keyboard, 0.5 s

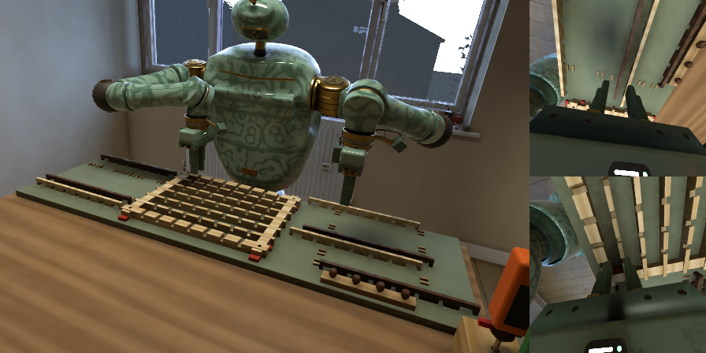R -164 378 915, 1 100 -1, -36 0 -93, 22. L 209 326 688, 0 100 0, -36 0 -93, 30. Base. Camera 1231, 3 39 92, 100 -8 0

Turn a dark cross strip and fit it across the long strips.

R> a108 r2 w53
